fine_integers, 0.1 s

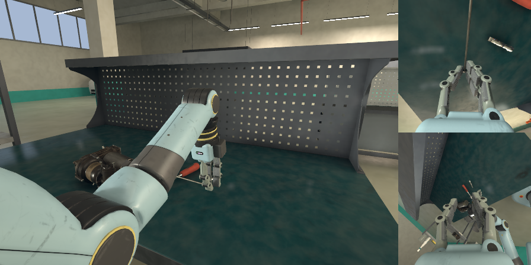R 689 -26 510, 31 40 -86, -67 -55 -49, 34. L 613 225 55, 21 -3 -98, 98 -3 21, 7. Head 26 16. Camera 160 40 338, 87 42 -27, 44 -90 0
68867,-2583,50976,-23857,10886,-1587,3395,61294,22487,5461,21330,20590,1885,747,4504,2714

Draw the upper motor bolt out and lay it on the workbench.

68821,-2518,50989,-23860,10878,-1580,3394,62426,18938,4121,21250,21635,1103,0,4505,2718
